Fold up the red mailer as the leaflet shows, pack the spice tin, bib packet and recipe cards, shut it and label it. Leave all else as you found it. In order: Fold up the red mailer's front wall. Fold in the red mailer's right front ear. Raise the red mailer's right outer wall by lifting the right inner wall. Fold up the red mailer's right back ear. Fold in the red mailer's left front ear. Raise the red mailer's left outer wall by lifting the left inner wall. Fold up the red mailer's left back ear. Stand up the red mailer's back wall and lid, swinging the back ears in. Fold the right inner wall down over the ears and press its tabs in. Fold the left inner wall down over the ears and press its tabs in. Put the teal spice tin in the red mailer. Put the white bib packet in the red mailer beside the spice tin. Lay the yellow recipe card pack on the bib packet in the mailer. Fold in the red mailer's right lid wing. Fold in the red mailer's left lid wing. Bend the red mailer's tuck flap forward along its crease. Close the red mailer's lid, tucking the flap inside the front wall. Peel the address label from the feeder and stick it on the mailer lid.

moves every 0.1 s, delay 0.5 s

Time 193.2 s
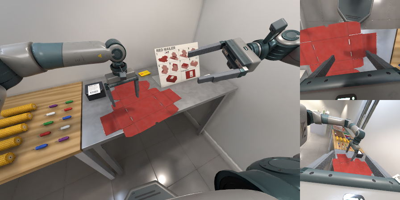C544 R541542344402518505503489599128e661542276 L469604354500600500415500448128e395533312

R491489545436503531500e489526528
R487499546434501530500e488522530
R483510545433500529500e485521532
R478520541433498527500
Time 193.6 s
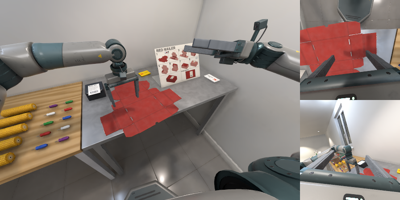C544 R537530357403487520508557581128e660553283 L469604354500600500415500448128e395533312

R473529536433497524500
R468537530433497522500
R463545524433498519500
R459555517432499516500e476503537
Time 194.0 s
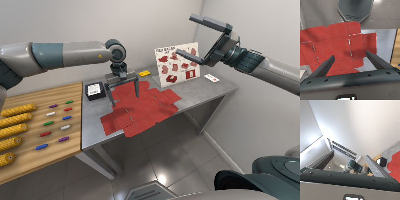C544 R533528373411474538480596517128e656560292 L469604354500600500415500448128e395533312

R457563511432501511500e473497539
R459568505434503505500e472490539
R463571499439506499500e471489538
R471569495446508493500e469486537
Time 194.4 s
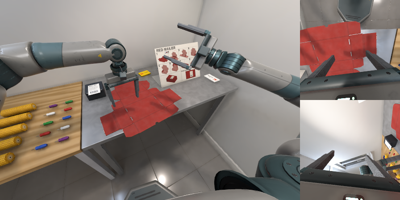C544 R523540385415487551455570444128e650565304 L469604354500600500415500448128e395533312

R480564493455509487500e469484535
R490558493462509483500e469484532
R498551493469508480500e469481529 Le502500501
R505543492474507478500e471479527
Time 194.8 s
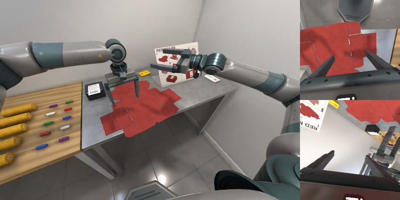C544 R509564389416520551449505414128e641563317 L469604354500600500415500448128e395533312

R510537491478506477500e471479524 Le502502501
R515529491481505477500e471479522
R517523490483504477500e472479520
R519517489485504478500e472477518
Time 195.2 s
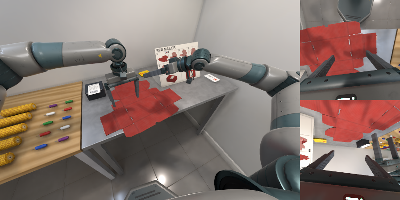C544 R504585387428557540438474426128e631558328 L469604354500600500415500448128e395533312

R520511489487503479500
R521506488488503480500
R521503488489503481500
R520500488490502483500e479481510
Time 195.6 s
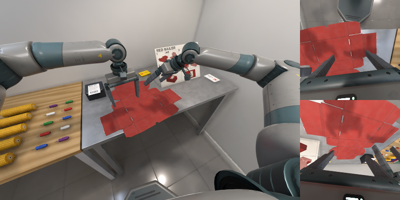C544 R509597384449582527426475437128e622551335 L469604354500600500415500448128e395533312

R518497489491502484500
R517494490493502486500
R515493490494502487500
R514493491494501489500
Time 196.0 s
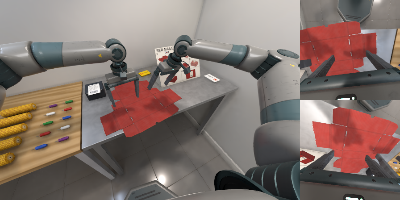C544 R516600381471595515419484443128e615544339 L469604354500600500415500448128e395532312

R511493492495501490500
R509494494496501492500e489490504
R506495495498501494500
R504496496498500496500
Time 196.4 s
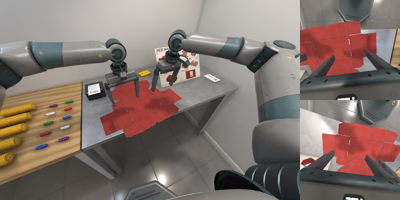C544 R523599377488599506416493446128e609538341 L469604354500600500415500448128e396532312

R502497497499500498500
hold
hold
hold
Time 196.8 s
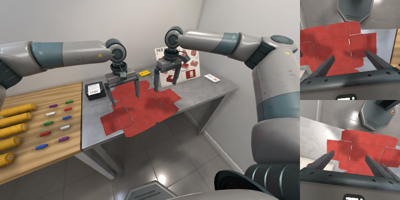C544 R526597375498600501415499448128e606535342 L469604354500600500415500448128e396533312

hold
R498510484500484500476 L502507506499500499493
R498520469501468500460 L505516513497500498485
R497529458501456500464 L508523518496500497500
R497530456501452500469e507517499 L508525520496499497493
R497531456500452499500e505515500 L508524520496499497500
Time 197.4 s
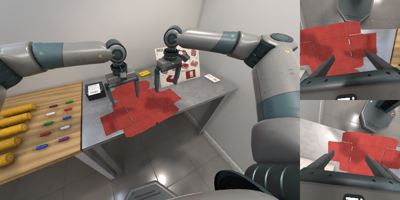C544 R527597375500600500415500448128e606534343 L469604354500600500415500448128e395533312

R497530456500452499476e502515501 L508524519496500497493
R496530455500452500500e502517501 L508523519496500496500
R496530455500452500476e500518502 L508524519496500496492
R497531455500452500500e500518502 L508524520496500497500
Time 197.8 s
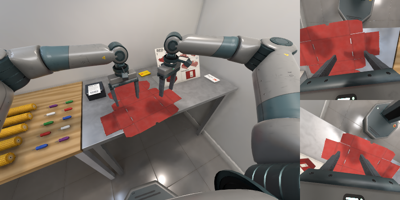C544 R526604366500600501439501421066e609539342 L471610358502600496415500448106e399538315

R497532458501453500491 L508524519496500497500
R496538466503461501500 L506527514
R495542477505472502500 L503529508
R495536489506484503500 L501529503
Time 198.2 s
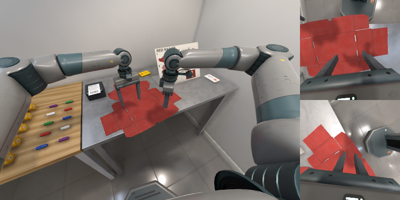C544 R525615351500600502493502400019e610544342 L474618366506599490415500447091e405546318

R495524498505493503500 L500525501
R495511504504498503500 L500516499
R494503508503500502500 L499512499
R495496508503500502500
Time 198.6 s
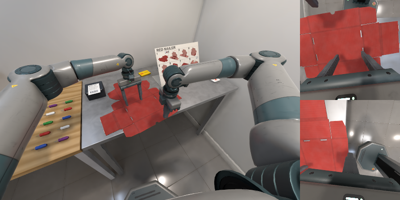C544 R524627338498600504544504410000e609551343 L477627372509598485415500447091e412553321

R496489506503500502500 L499511499499500499500
R497482504503500502500
R496477506504501503500
R494474509506501504500
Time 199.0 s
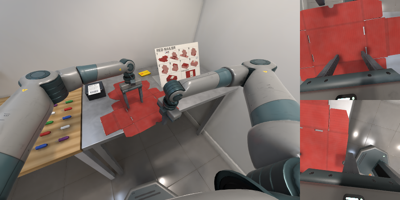C544 R523635337494599509552511416000e609556344 L477633374509599486415500447091e413556322

R491472512507500504500
R489473516508500505500
R486476520508500505500
R483482524507500505500e497490501 L500512498
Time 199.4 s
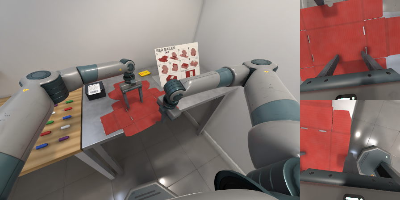C544 R522632339492599512552515416000e610554344 L477632374509599486415500447091e413556322

R482487526505500503500
R481493529
R480499531502501501500
R480503531502501501500
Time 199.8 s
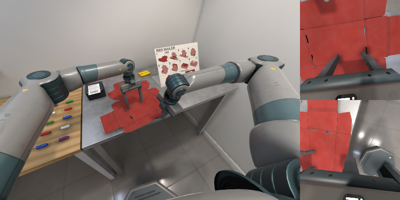C544 R520623343488597519551523417000e610550343 L476632374509599486415500447091e412556322

R481507529503501502500
R483512527506500504500
R485517525509500506500
R487521521509500505500
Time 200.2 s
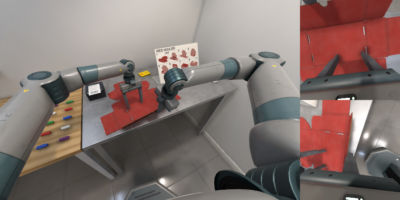C544 R514620351485596524551528419000e607549345 L477633374509599486415500447091e413557322

R490522516
R493519511501500500500
R495517508498500499500
R496515507
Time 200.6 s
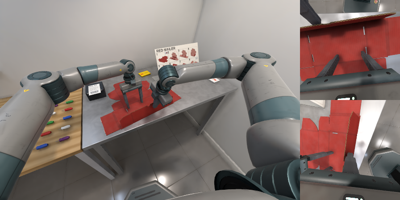C544 R508622361482594528550533420000e604552346 L477633374509599486415500447091e413556322

R498512505
R503499497
R509485487e506486497 Le499507500
R515472477497501497500
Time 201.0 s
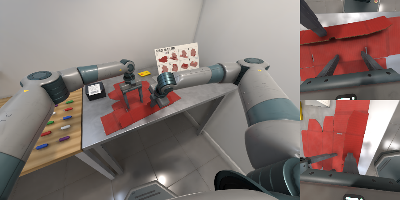C544 R505627366479592534548540422000e603556348 L477633375509599486415500447091e413557323

R519465470494500496540
R521461469492500495540
R520463472491500495540
R515474480493500495540
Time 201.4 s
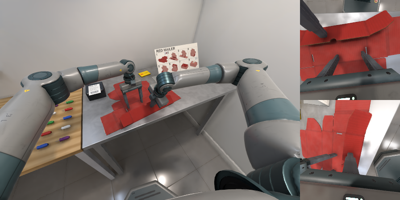C544 R506626366479592533549539422000e604555347 L477633374509599486415500447091e413556323

R508486490496500497535
hold
hold
hold
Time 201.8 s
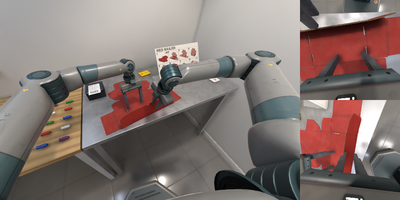C544 R512614356483595527550532419053e608545344 L477633374509599486415500447091e413556322

hold
hold
hold
R500501501
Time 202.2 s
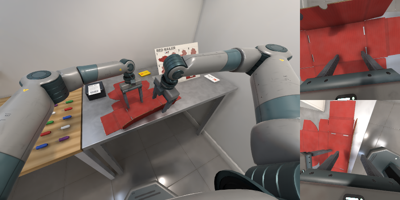C544 R515610352486596523551527418090e609542343 L477633374509599486415500447091e413556322

hold
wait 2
R498518504502500501490
R497535508504499503460
R496542509
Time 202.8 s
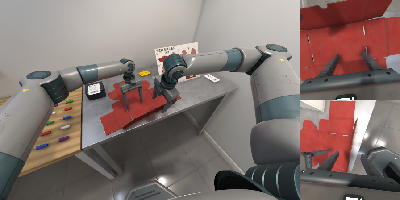C544 R515610352486596522551526418090e609542343 L477633374509599486415500447091e413556322

R495534508503500502460 L500509498
R496520505501500500460 L500497498
R496509502501500500480 L499485498
R494502497501502500500 L496482497500503499500
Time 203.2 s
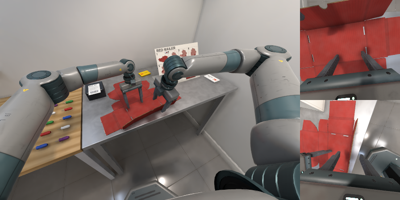C544 R515615354485596524551528419051e609546344 L477633374509599486415500447091e413556322

R490501491501505500500 L493485496500505500500
R486501487500507500500 L491493494500507500500
R485500486500507500500 L490498495500507500500
R485500486499507500500e477497510 L490499496500507500500
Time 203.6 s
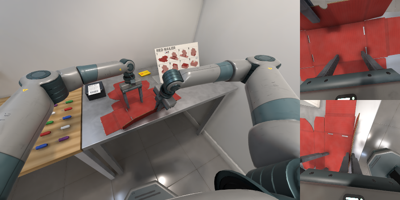C544 R514624355484595526551531419003e609552343 L477632373509598485415500447091e413555321

R486500486499506500500e476498509 L491500496500507500500
R490500489499505500500 L494505497
R494500493500502500537 L497512498
L499518499
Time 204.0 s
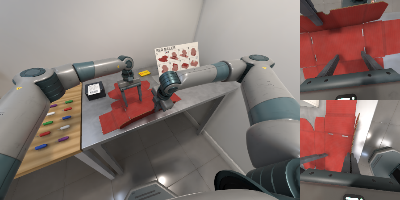C544 R510624352485595528545532416003e603552346 L474628372508598485412500453091e410553320

R499498498500500500536 L500521499
R502486495 L500516499
R503472491500500500510
R504464490
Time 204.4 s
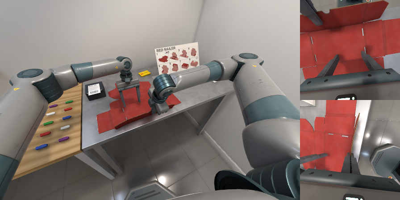C544 R507624349487595529540531414014e597551349 L472630371507598484409500459091e409554320

R506464490498502500475
R517477492494514502500
R529492495490527503462
R537504497487537504500
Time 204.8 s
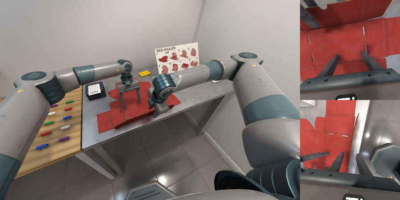C544 R507620348487595529540532414060e597549349 L472633372507599485409500459091e410556321

R538509500486541504500e535507484
R533511502486543504500
R528513505488543504497
R524515507488543504500
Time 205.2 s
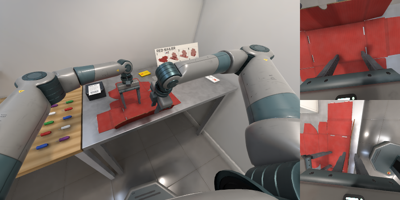C544 R512611345489596525527528408011e602544347 L473633372507599485409500459091e410556321

R522516510489543504500
R522517511489543504500
R521517511490543504495
R521517511489543503500e520509486
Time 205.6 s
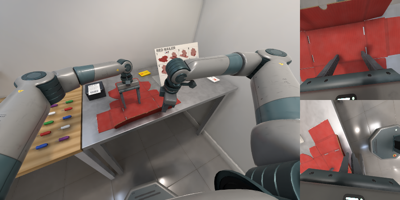C544 R524614346493599514477512403005e613547342 L472632372507599485409500459091e410556321

R518516511490540503500
R513511508493528502500
R506506504
hold
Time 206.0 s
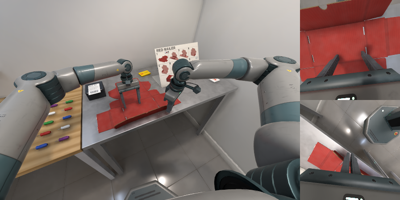C544 R532620349493600504431498427000e621552337 L472632372507599485409500459091e410556321

hold
R499499500500500500500
R499499501
R500499506
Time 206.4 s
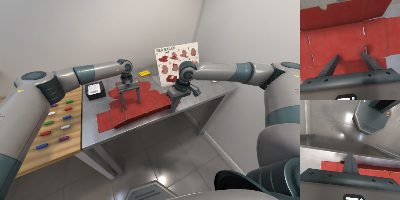C544 R537625352490599497410490458000e626554333 L472632372507599485409500459091e409556321

R500500512
R499500519
R496500525
R489500530
R481500533
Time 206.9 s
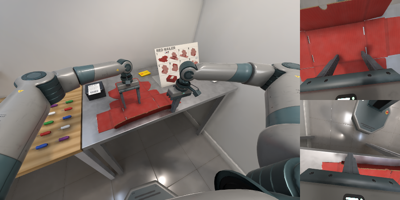C544 R537625353490599497410490458000e626554333 L472632372507599485409500459091e410556321

R471501535501500500500
R462503534
R456507523e459503524
R455512510e461504521
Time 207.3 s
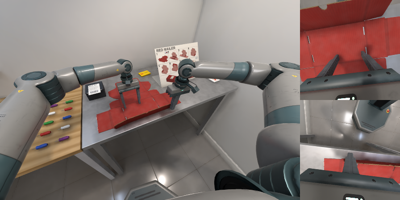C544 R536625360490599497410489458000e623554335 L472632372507599485409500459091e410556321

R458517496e468506516
R465518485
R473513478
R480508475
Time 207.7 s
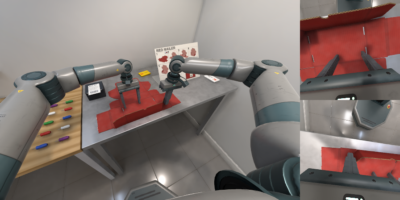C544 R525626371490599497410490458000e611555343 L472633373507599485409500458091e409556321

R488503476
R493501478
R497500484
R498499493
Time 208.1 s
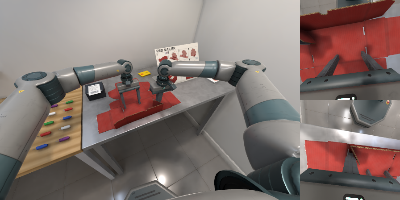C544 R513632368490599498410490458000e601558348 L472633372507599485409500458091e410556321

R496494512499500499500
R493489529499500497500
R491485543499500497500
R495484547500500497500e478487509
